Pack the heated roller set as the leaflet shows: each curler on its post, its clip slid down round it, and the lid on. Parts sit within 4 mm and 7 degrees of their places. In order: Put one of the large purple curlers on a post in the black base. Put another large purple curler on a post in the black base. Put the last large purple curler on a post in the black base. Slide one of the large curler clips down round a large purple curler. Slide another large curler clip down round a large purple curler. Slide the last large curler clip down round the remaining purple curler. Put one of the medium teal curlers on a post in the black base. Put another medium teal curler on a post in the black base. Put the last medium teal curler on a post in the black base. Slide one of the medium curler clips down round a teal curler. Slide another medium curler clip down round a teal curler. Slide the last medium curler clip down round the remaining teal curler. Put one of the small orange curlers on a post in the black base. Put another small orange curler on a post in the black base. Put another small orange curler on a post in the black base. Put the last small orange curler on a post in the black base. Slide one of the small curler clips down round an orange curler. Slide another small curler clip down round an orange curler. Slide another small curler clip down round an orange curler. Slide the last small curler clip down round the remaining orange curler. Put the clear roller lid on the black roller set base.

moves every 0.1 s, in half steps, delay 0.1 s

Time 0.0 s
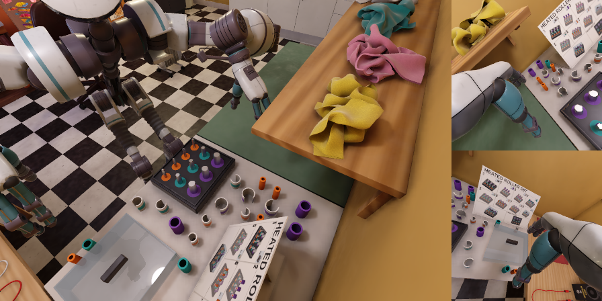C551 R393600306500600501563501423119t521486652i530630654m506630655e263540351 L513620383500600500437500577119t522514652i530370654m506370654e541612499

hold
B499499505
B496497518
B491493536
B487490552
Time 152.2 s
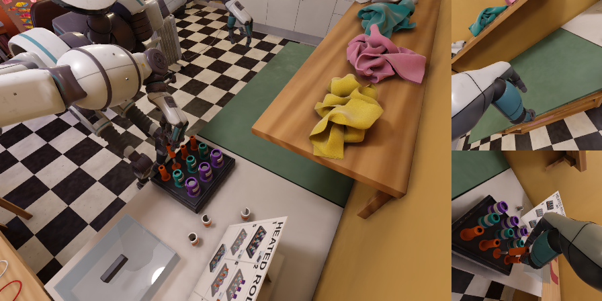C551 R445637370468587462576499435007t521538653i524575655m509555579e385551316 L514619511500600500414500551034t521479653i521405655m509446593e440597623

R500506498
R500502500
hold
hold
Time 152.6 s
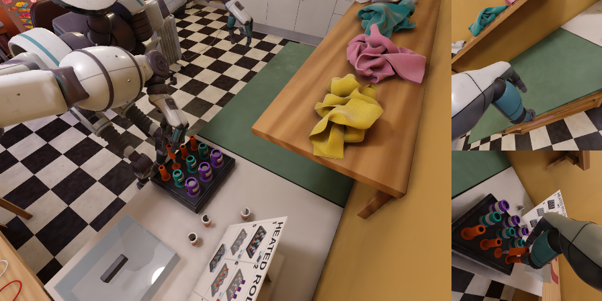C551 R445638370468587462576500435007t521538653i524575655m509555579e385551316 L514619511500600500414500551034t521479653i521405655m509446593e440597623

hold
hold
R498508498498500498500
R496512498496500496500
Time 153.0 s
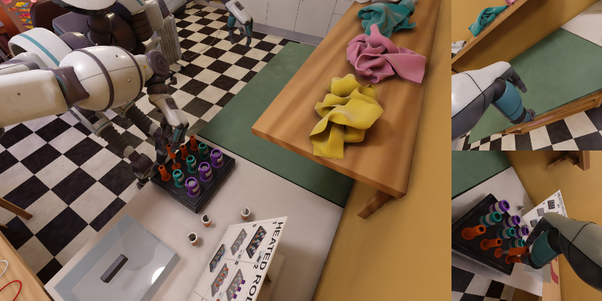C551 R445638370468587462576500435007t521538653i524575655m509555579e385551316 L514619511500600500414500551034t521479653i521405655m509446593e440597623

R496514500
R500512500
R500514500
R500518500
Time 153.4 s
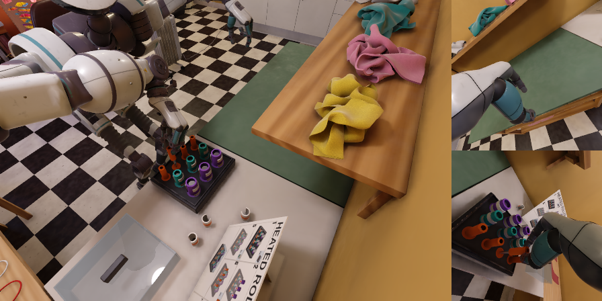C551 R444641370469587461576497435007t521538653i524575655m509555579e387552316 L514619511500600500414500551034t521479653i521405655m509446593e440597623

R500528500
R500538500e516526496
R500542500e518530496
R500540498e516526498
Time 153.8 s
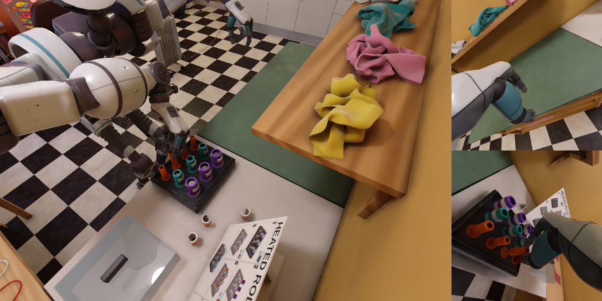C551 R444648370469587461576498435007t521538653i524575655m509555579e389555316 L514619511500600500414500551034t521479653i521405655m509446593e440597623

R500530500e512518498
R500520500
R500510500
hold
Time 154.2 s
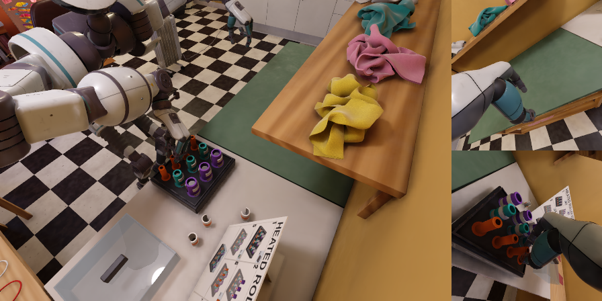C551 R444654370469587461576497435007t521538653i524575655m509555579e392559316 L514619511500600500414500551034t521479653i521405655m509446593e440597623

hold
Rt501506499i501494499
R500500500t499500500i500499500
Rt500499500i500501500
R500498500
R500482500t501499500i500501500
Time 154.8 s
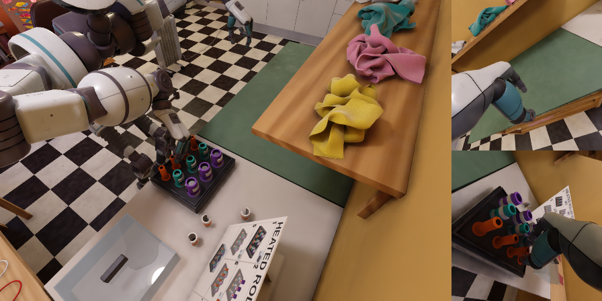C551 R444653370469587461576497435009t520536653i524576655m509555579e392560316 L514619511500600500414500551034t521479653i521405655m509446593e440597623

R500466496i500501500
R498456482500504500500t500495500i499505500m500500501
R499458462502508498500t500492499i499509499m500498504
R497472434504512498500t500493500i499509500m500499509e421502471
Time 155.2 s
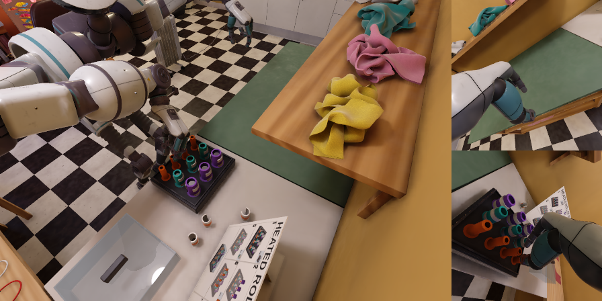C551 R444646367469587461575497434014t521534653i523579655m509555579e388556315 L514619512500600500414500551034t521479653i521405655m509446593e440597623

R498490408504514496500t500497500i499506500m500499509e407520464
R496500384504518496500m500500504e397528464
R496500370504522496500m500500503e393528468
R496498366504522494500m500500503e398530476
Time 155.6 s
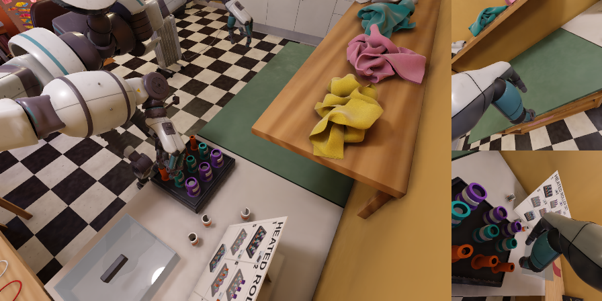C551 R444644347466589469566498425021t521529653i522587655m509554588e370558308 L514619511500600500414500551034t521479653i521405655m509446593e440597623

R494498366502522494500e406530480
R494498364502522494500m500500503e420530487
R494498364502522494500m500501502e432528491
R496500366502522492500m500501502e440524493
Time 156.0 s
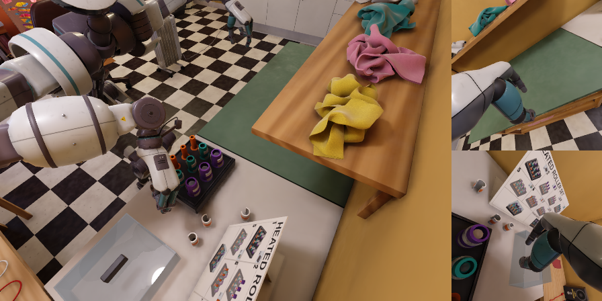C551 R443644319465591478553499415021t521529653i522587655m509553592e350565304 L514619511500600500414500551034t521479653i521405655m509446593e440597623

R494500366502522492500e452524495
R494498366502522494500e468518497
R496500366500522494500e478516498
R496506366500522492500
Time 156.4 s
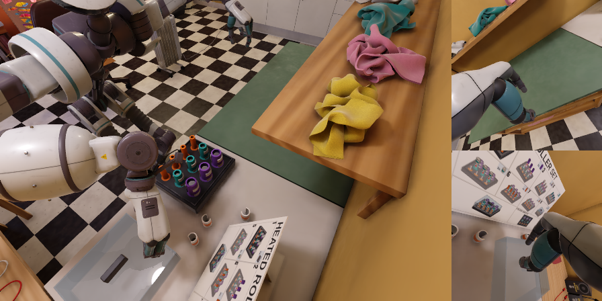C551 R442644291466593486538500407022t521529653i522587655m509554593e340569303 L514619511500600500414500551034t521479653i521405655m509446593e440597623

R496514368500522492500
R494522376500520494500
R496530388498518494500
R498532412498514496500
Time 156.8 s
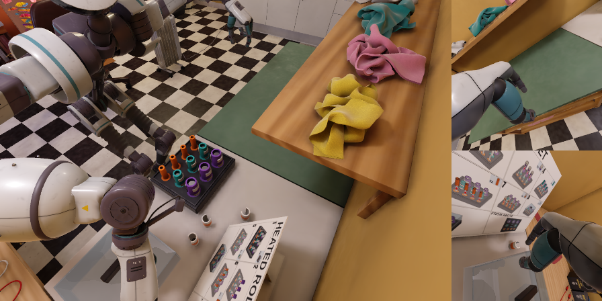C551 R441648264468594494522501403022t521529653i522587655m509554593e339572302 L514619511500600500414500551034t521479653i521405655m509446593e440597623

R499530440498510496500e514516496
R503522468e508518496
R502514488e502510498
R502506498
